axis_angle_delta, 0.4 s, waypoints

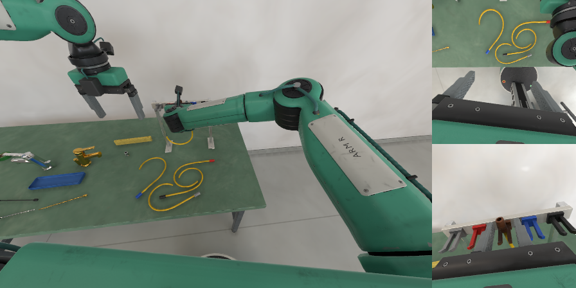R 738 217 1124, 95 18 -25, 19 -98 -1, 38. L 468 310 1244, 0 0 -100, 0 -100 0, 110. Camera 136 9 1483, 69 5 -72, 7 -100 0

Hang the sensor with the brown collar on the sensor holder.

right position: -1.9 -0.3 1.0
left position: 0.0 0.0 0.0; rotation: 0.47 -0.85 0.25 0.1
